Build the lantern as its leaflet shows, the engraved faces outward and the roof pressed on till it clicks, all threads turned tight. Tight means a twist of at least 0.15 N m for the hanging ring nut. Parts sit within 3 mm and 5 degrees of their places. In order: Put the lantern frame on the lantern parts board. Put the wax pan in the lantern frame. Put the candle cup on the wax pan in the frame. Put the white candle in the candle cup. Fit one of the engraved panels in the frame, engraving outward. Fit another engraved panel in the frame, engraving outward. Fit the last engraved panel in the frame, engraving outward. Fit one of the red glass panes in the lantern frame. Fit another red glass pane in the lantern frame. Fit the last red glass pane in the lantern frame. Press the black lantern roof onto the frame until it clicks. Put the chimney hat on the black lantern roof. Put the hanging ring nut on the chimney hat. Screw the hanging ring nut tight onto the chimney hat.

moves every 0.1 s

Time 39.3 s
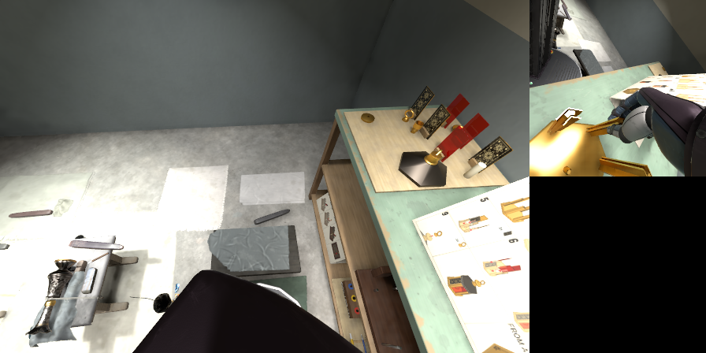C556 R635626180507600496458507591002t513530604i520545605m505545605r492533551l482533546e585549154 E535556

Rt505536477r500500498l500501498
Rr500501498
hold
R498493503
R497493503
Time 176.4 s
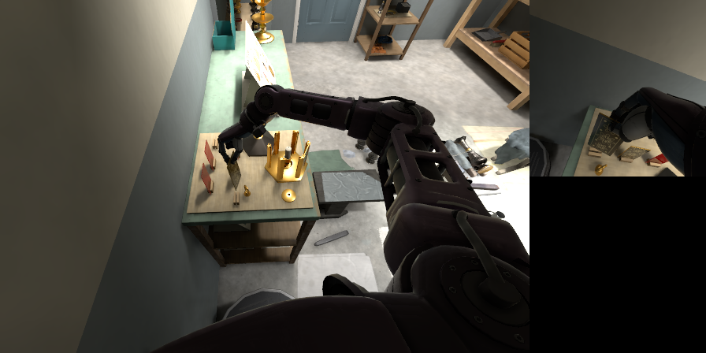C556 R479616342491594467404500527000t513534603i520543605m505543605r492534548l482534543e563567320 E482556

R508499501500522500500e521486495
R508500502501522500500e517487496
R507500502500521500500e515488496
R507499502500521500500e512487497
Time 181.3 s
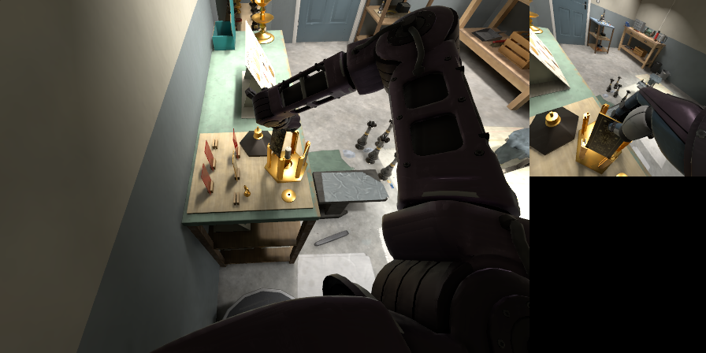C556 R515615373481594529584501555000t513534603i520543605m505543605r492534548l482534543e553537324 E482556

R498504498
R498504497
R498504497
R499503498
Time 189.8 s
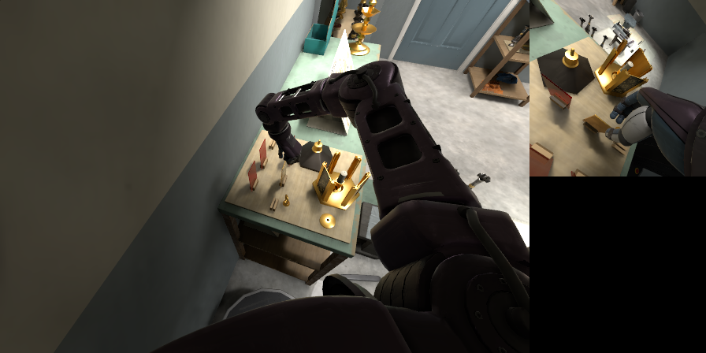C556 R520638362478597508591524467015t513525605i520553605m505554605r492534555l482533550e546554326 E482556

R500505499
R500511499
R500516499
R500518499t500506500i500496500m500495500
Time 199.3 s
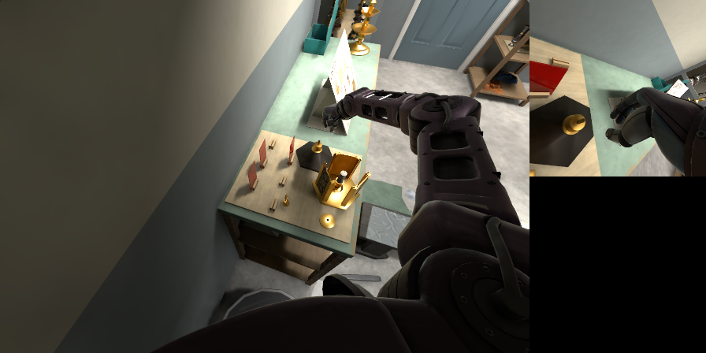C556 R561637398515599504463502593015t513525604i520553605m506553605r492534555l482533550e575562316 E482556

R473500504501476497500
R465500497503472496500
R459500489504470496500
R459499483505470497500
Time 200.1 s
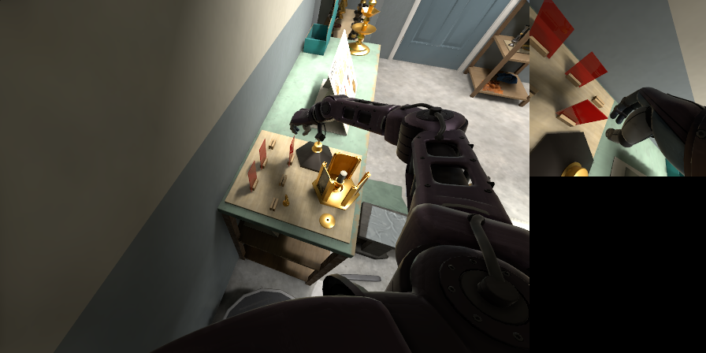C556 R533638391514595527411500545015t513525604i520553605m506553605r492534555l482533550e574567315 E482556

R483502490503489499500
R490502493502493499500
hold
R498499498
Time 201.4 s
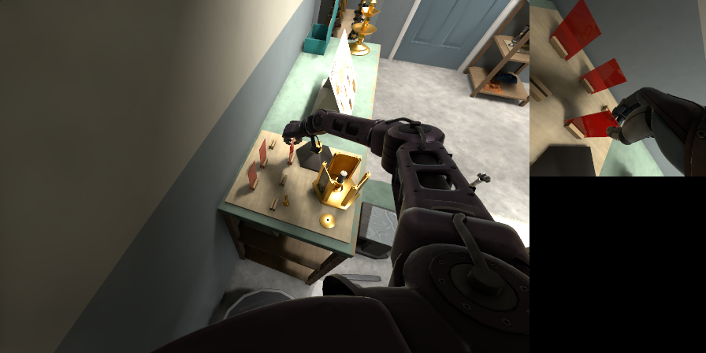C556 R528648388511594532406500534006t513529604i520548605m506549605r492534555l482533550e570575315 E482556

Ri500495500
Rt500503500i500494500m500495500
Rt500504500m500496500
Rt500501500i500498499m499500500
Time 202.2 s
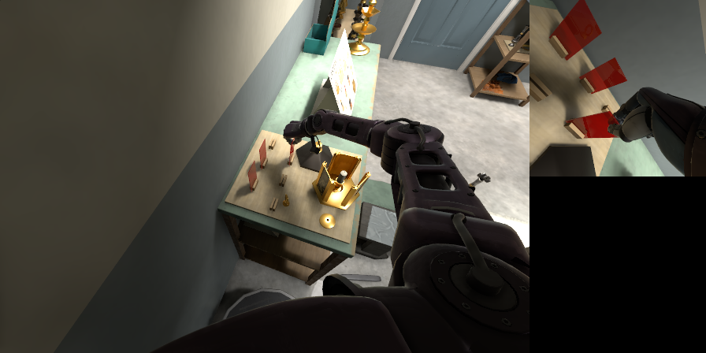C556 R528647388511594532406500534000t513533604i518542605m505542604r492534553l483533548e570575315 E482556

R500478498t506538476i496481489m498484490r500500498l500500498
R502470498500499499500t506536477m498483490r500500498
R507464497500497499500r500500498l500500498e517476498
R515459493500494499500e524475493
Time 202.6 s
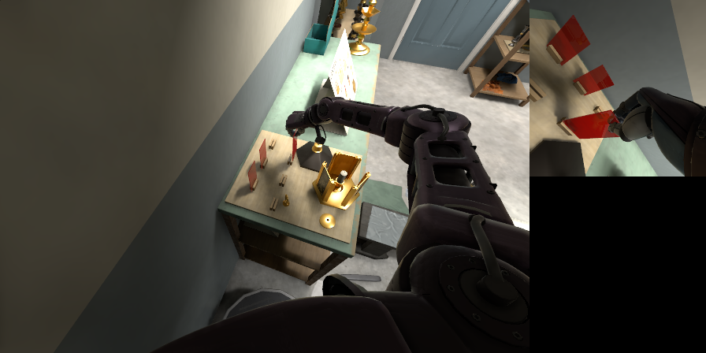C556 R530635388511594532405501531000t513534604i520542605m505543605r492534551l482533546e575567315 E482556

R524458488500492499500m498482488r500500498l501501498e530477487
R530459483501490498500
R534462479501489499500
R536465476501489499500i494480489r500501498l500501499
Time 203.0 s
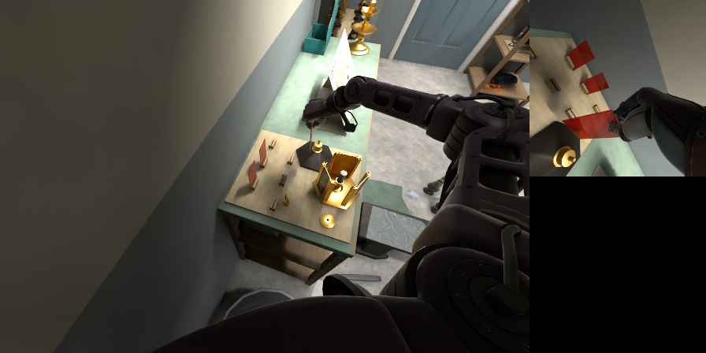C556 R541621382509593535402502520000t513534604i520542605m505543605r492534549l483533544e588559308 E482556

R537468475501488500500
R540472474501487500500
R542480473500486500500
R545488472500485500500r499501499l499501499
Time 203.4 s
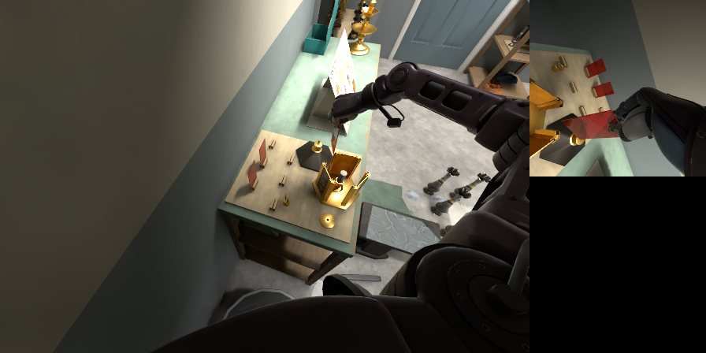C556 R559609371502593538400502500000t513534604i520542605m505543605r492535548l482534543e599555297 E482556

R545495472500485500500
R544501472499486501500
R539504474498488501500
R533506476497490501500
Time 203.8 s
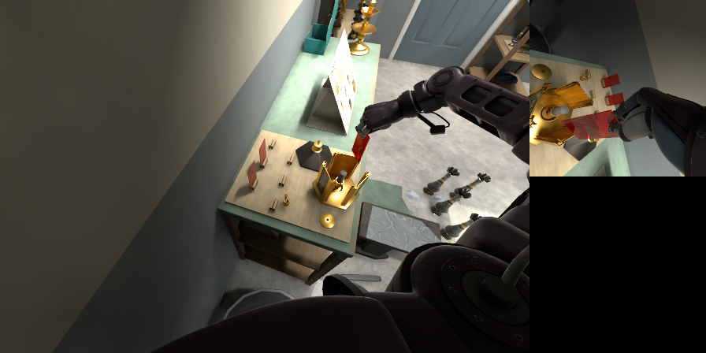C556 R576610360494593536402501482000t513534604i520542605m505543605r491536547l481535542e605554288 E482556

R524505481497492500500
R516503486498494500500
R509502491498497500500
R503501496499499500500
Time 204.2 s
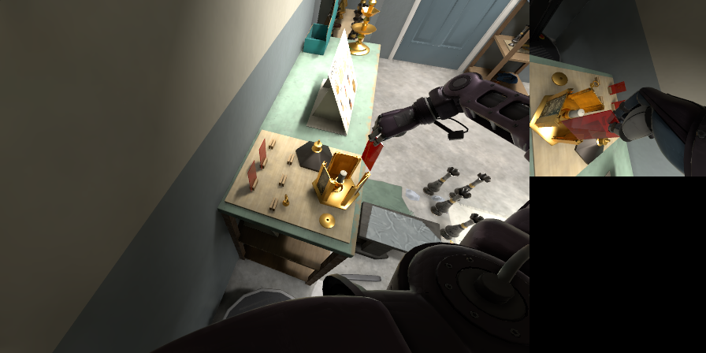C556 R582611355491594533403500475000t513534604i520542605m505543605r491536547l481535542e607553285 E482556

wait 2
R499499499
hold
R499501500
R499503500501500500500
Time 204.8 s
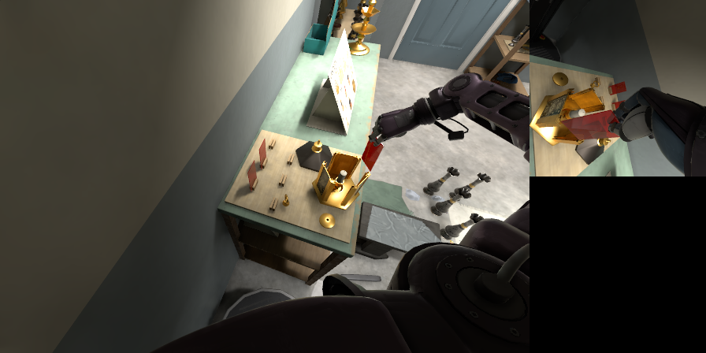C556 R582612356491594533403500475000t513534604i520542605m505543605r491536547l481535542e606553286 E482556

R498504500502501500500
R499504500
R499505500
R499505500
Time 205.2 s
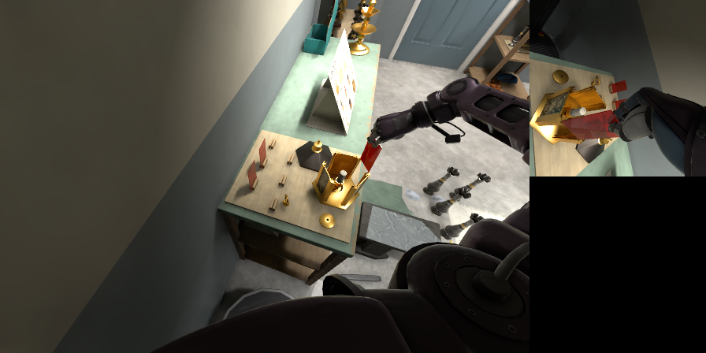C556 R582614356491593535403500476000t513534604i520542605m505543605r491536547l481535542e606554286 E482556

R499505500501500500500
R499505499
R499505499
R500504499
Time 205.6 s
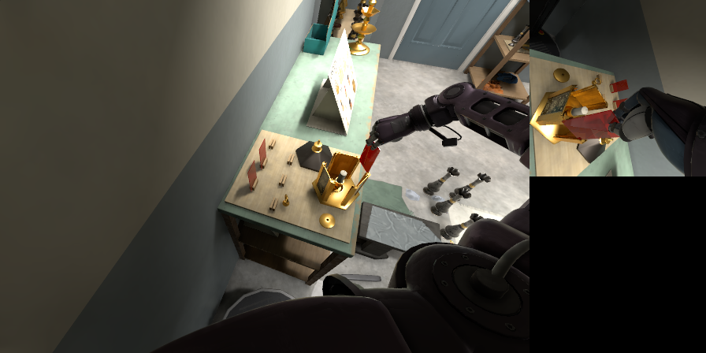C556 R582616356491593536403500476000t513534604i520542605m505543605r491536547l481535542e606554286 E482556

R500504500
R500504500
hold
R499501499
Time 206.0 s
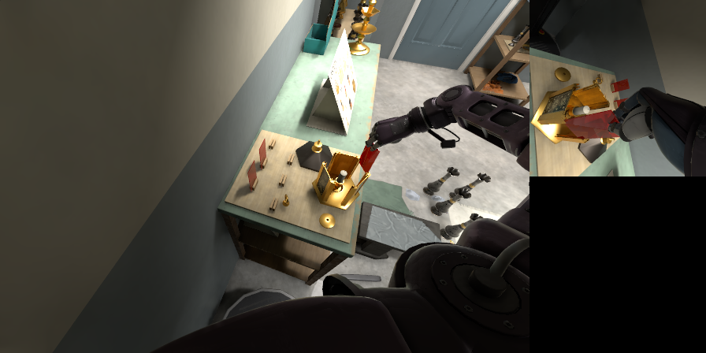C556 R582618356491593536403500476000t513534604i520542605m505543605r491536547l481535542e606555286 E482556

hold
hold
hold
R501506500
R504514500
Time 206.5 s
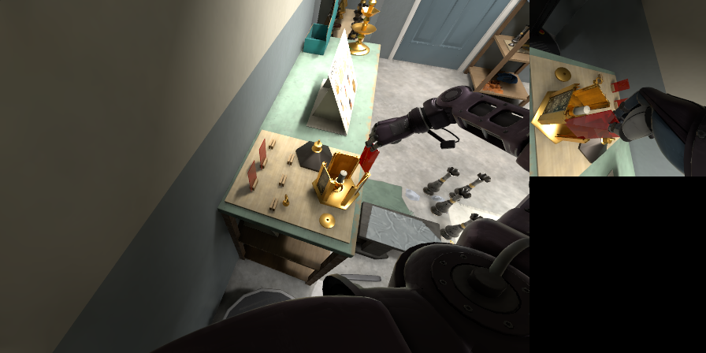C556 R583619356491593536403500476000t513534604i520542605m505543605r491536547l481535542e606555287 E482556

R505522500
R505526501e492507512
R503531500e491511512
R501534500e490517513
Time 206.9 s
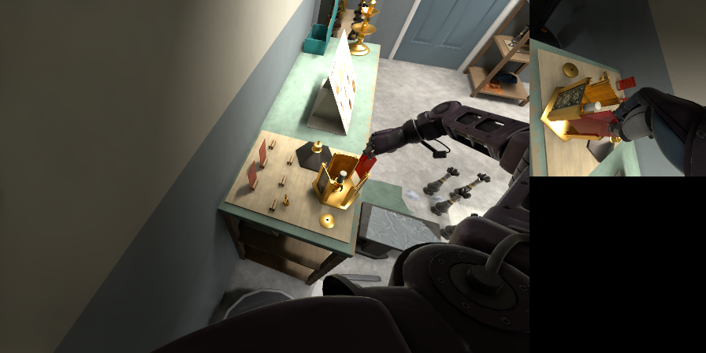C556 R585630357491593536403500476000t513534604i520542605m505542604r491536547l481535542e603559290 E482556

R500536499
R499533500
R499526499
R499518498
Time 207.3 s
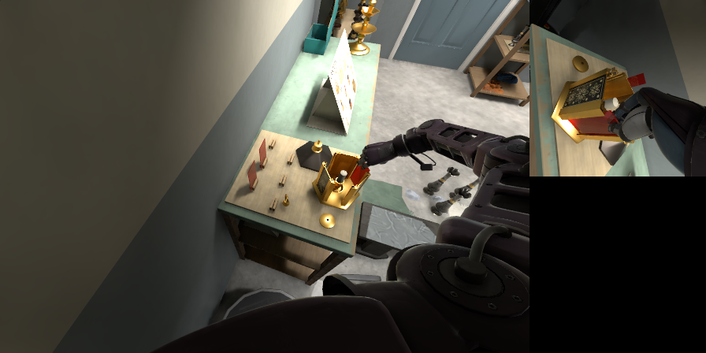C556 R585643356491593535403500476000t513534604i520542605m505542604r491536547l481535542e599566294 E482556

R499509498
hold
R500500499
hold
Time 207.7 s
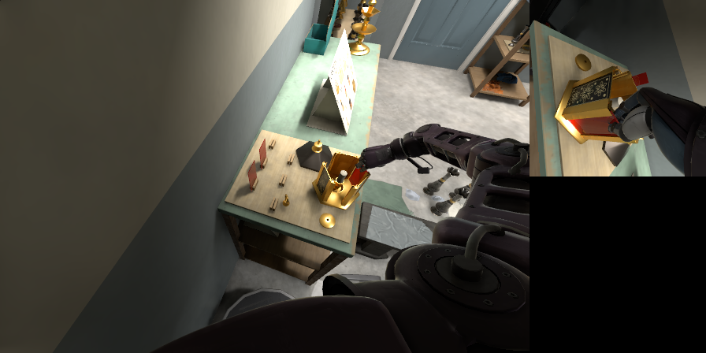C556 R585645356491593536403500476000t513534604i520542605m505542604r491536547l481535542e598568295 E482556

hold
Rt503520491i497489495m499491495
Rt499500500i500499500m500499500
Rt500498500i500502500m500502500
Rt500497500i499505500m501504500
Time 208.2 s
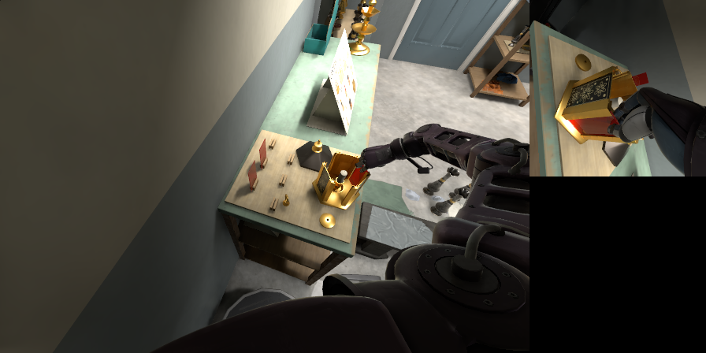C556 R585645356491593536403500476000t513531604i521544606m504543605r491536547l481535542e598568295 E482556

Rt500493500i499510499m501509500r500500501l500500501
Rt500493500i500512499m501510500r501497503l501498503
Rt500496500i499510498m501506500r500498505l501499503
Ri500503499r500499503l501499505
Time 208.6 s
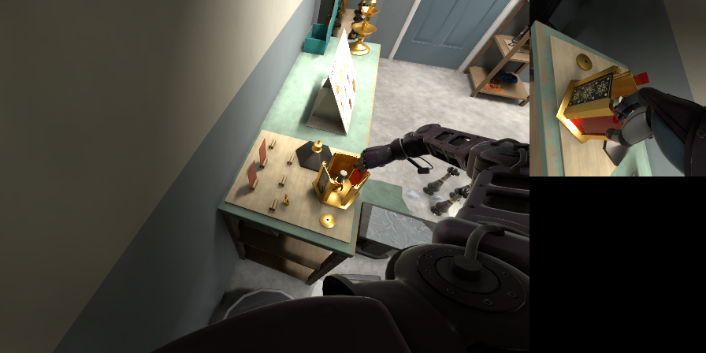C556 R585645356491593536403500476016t512525604i520554605m505553605r492534550l482534545e598568295 E482556

R498495499t500501500i500499500r500500502l500500503
R498488500r500500502l500500502e504499495
R494481500500501499500l500500501
R485477499501503497500r500500502l500500501
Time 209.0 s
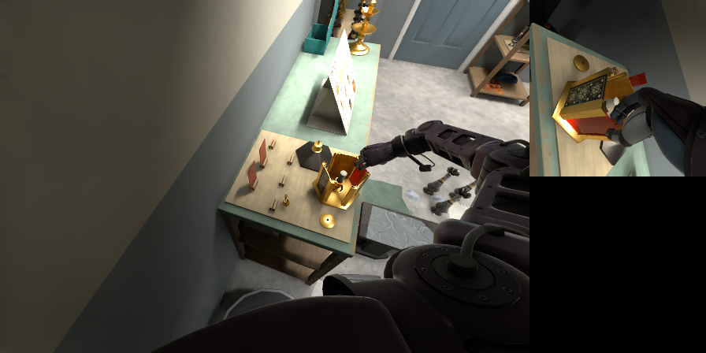C556 R584642356492593536403501476015t512525604i520553605m506553605r491534553l482534548e600567293 E482556

R472477501503507495500r500500502
R459481505504511492500
R456487508504513492500r500500502l501500501
R461491509503511494500
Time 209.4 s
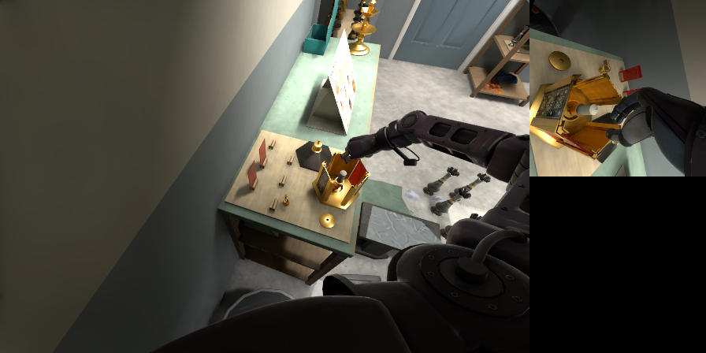C556 R571634359507591540401512490015t512526604i520553605m506553605r492534555l482534549e604560289 E482556

R469495508502509496500
R472496507502509496500l500499501
R473496507501509496500
R472497507501508496500
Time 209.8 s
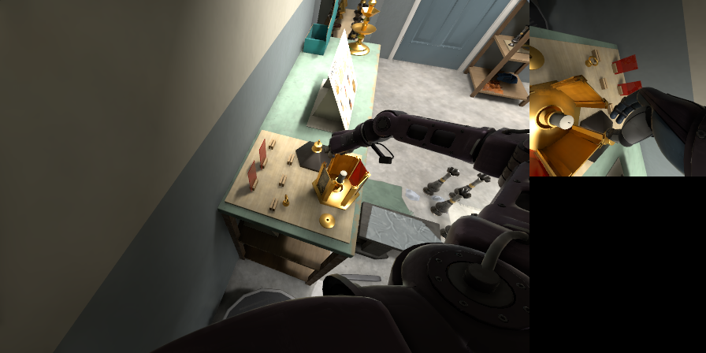C556 R560632362517590541402518503015t512526604i520553605m506553605r492533556l482533550e601560293 E482556

R472498508501508497500
R472498508501508497500
R467498509500510498500
R458499513500512499500
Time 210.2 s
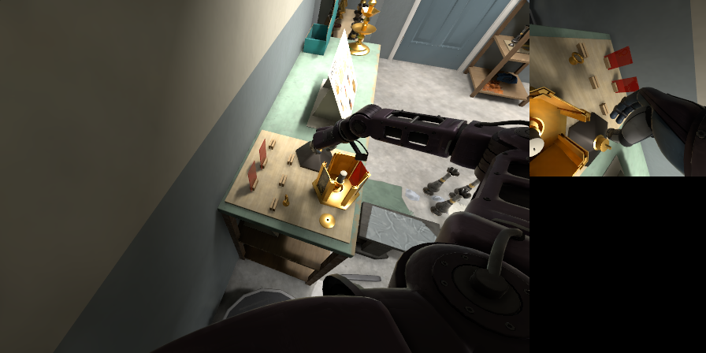C556 R548632366526589539403522514015t512526604i520553605m506553605r492533556l482533550e596562299 E482556

R450501515499513500500e469508529
R447503516499514502500e466509528
R447505515499513505500
R448506515500511508500
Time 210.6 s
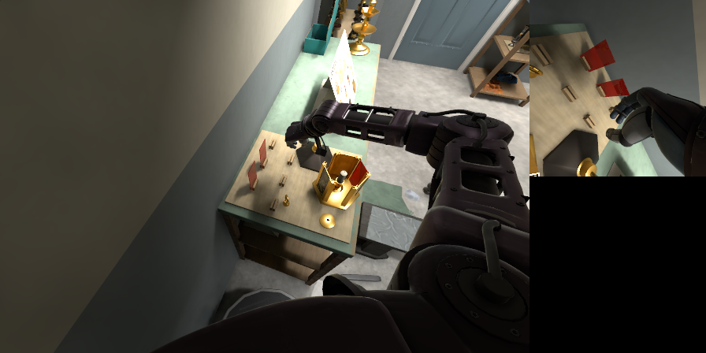C556 R528633372529590532407519531015t512526604i520553605m506553605r492533556l482533550e583566310 E482556

R450508515500509510500
R453509515500506510500
R457509516501502509500
R465508515501498508500
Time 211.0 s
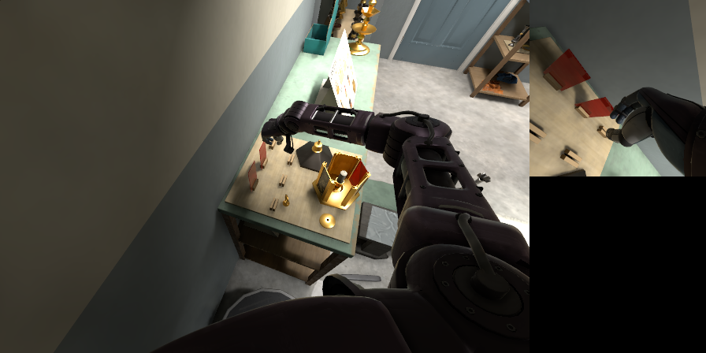C556 R509637379520593529408508539015t512526604i520553605m506553605r492533556l482533550e569572316 E482556

R474507512501496506500
R483505509501496505500
R490502506502497503500
hold
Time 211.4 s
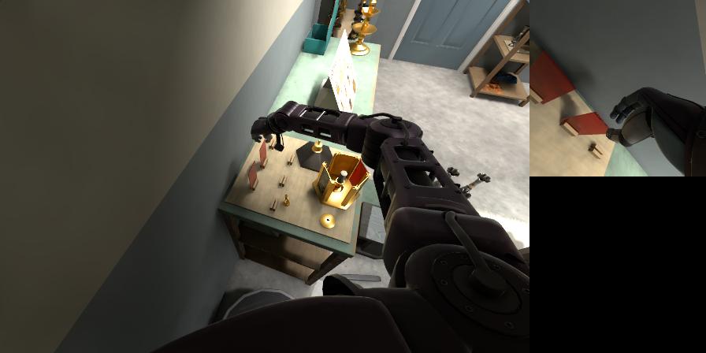C556 R501639384512594531406501535015t512526604i520553605m506553605r492533556l482533550e561575318 E482556

hold
R500499499500500500500
hold
hold
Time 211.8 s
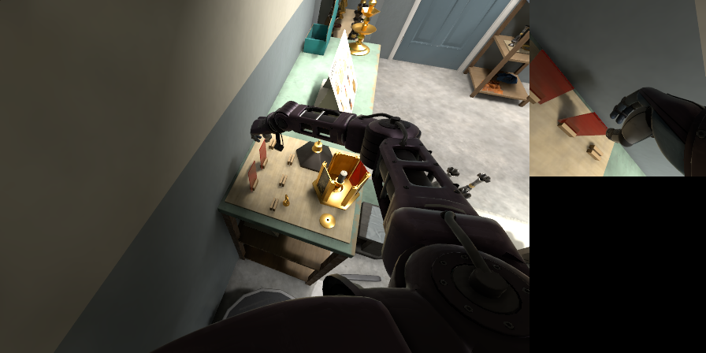C556 R500639384512594532406500534015t512526604i520553605m506553605r492533556l482533550e561575318 E482556

R499505498
R498510498
R498515498
R498517498501500501500t500504500i500496500m500496500
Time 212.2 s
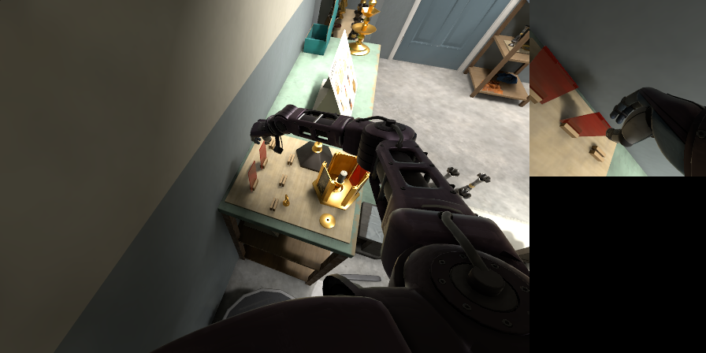C556 R500643384512594532406500534015t512526604i520553605m506553605r492533556l482533550e559577318 E482556

R500515499
R500511499t500504500i500496500m500496500
Rt500504500i500496500m500496500
Rt500504500i500496500m500496500
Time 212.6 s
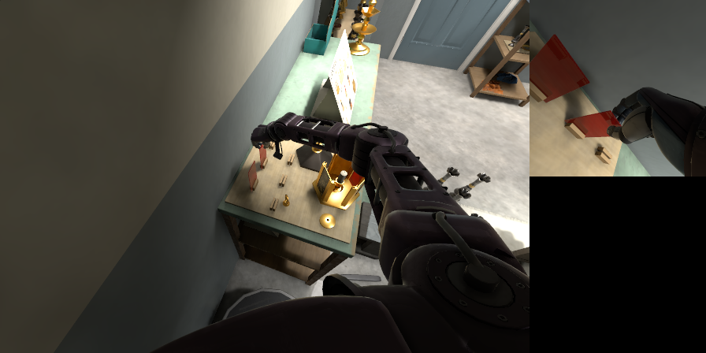C556 R500648384511594532406499535005t513530604i520548605m506548605r492533556l482533550e558580317 E482556

Rt500504500i500495500m500496500
Rt500504500i500495500m500496500
Rt500501500i499498500m499500500
Rt502516494i498494497m499494497r500500498l500500499
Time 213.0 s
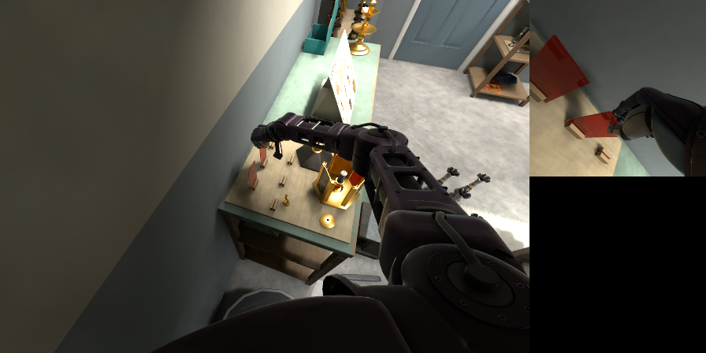C556 R500648384511594532406499535000t513532605i520544606m506545605r492533556l482533550e558580317 E482556

R500500499t504529484i496488493m499488492l501500498
R500496499t506536476i496482490m499483489r500500497
R499488498t506534477m500483489l501500498e504491504
R501478499500501500500i498481490m501482489r500500498l501500498
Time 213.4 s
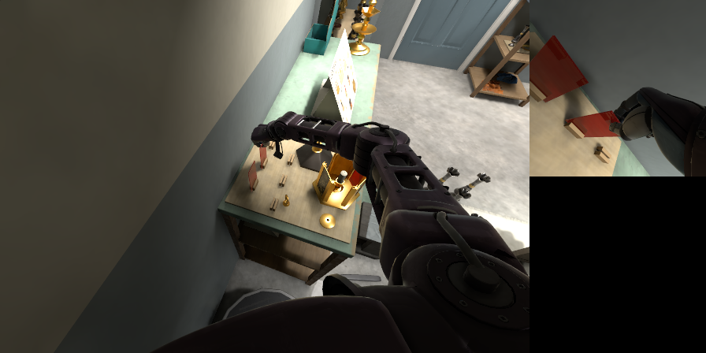C556 R500646384511594532406499535000t512536603i518545605m504545605r492533553l483533548e559579318 E482556

R504471499500504500500r500500498
R514466500500510501500r500500498l500500498
R526465501501516501500
R536466498501520501500t505533479r500500498l500500498
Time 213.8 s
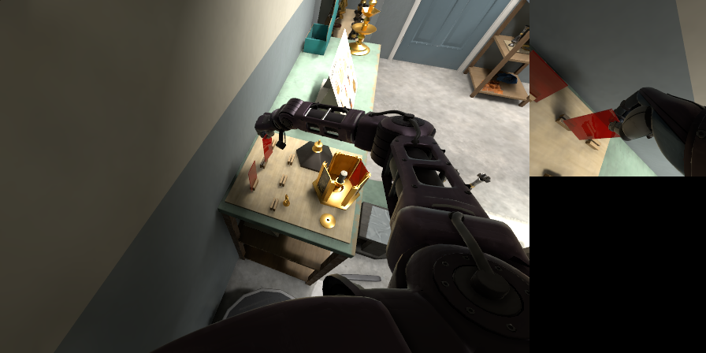C556 R506633384514594531411498546000t513536603i519545605m506544605r492533551l482533546e567572317 E482556

R542470494500519501500
R545473489500515500500
R546478484500510499500t504533479r500501498l500501499
R547481481499506499500
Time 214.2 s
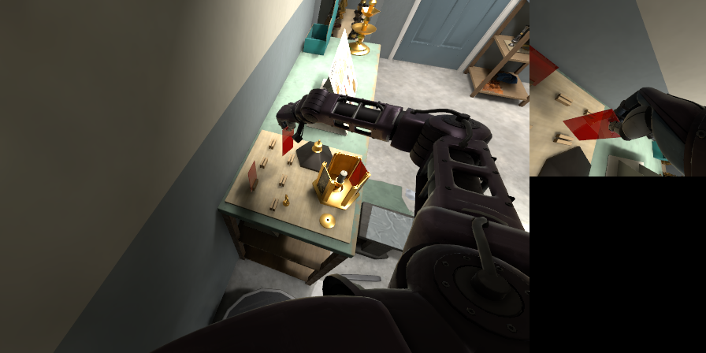C556 R524623381520594528423498564000t513536603i519545605m506544605r492533549l482533544e582567310 E482556

R548483480499504499500
R548483481499503500500
R547483483499502501500r500501499l500501499
R542484484499502501500
